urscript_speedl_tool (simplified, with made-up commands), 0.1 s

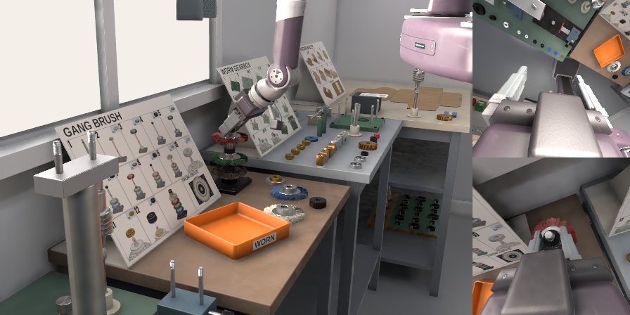R -14 328 1365, -59 70 39, 55 0 84, 37. L -45 8 626, 0 100 0, 11 0 99, 94. Base. Camera 497, 0 29 96, 100 -1 0

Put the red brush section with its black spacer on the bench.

right: speedl(in_tool([0.154, -0.010, -0.157, 0.00, 0.00, 0.00]), a=5)
right: rq_move(253)
left: speedl(in_tool([0.000, 0.000, 0.000, 0.00, 0.00, 0.00]), a=5)
left: rq_move(0)
set_base([0.000, 0.000, 0.00])
